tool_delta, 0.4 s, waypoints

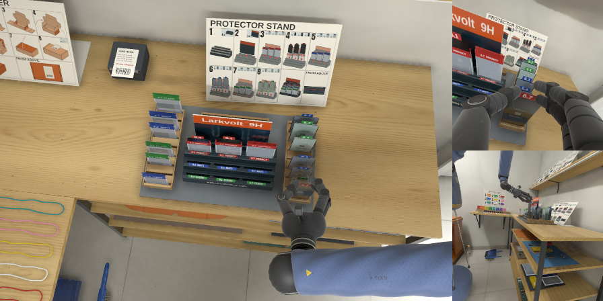R 214 1133 332, 14 40 91, 97 -26 -4, 25, tips 0 -24 176, 15 20 177, -15 26 178. Base. Camera 2200, 0 93 36, 100 0 0

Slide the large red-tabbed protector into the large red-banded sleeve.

R592506466501500500485t500503499i500500500m500495499 B500500500
